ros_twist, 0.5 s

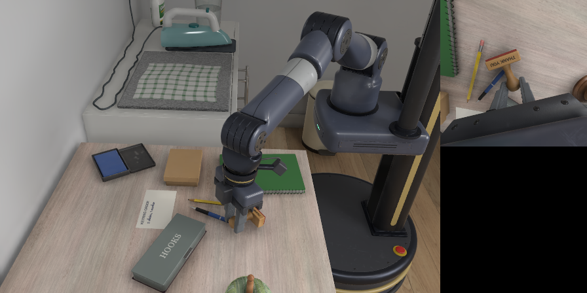R 436 557 791, 5 4 -100, -56 83 0, 27. Camera 445 1165 1434, 3 -81 -59, -100 -5 1

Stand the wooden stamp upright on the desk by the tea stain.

twist: {linear: {x: -0.050, y: -0.004, z: 0.069}, angular: {x: 0.31, y: -0.52, z: -0.22}}
gripper: {position: 0.000}
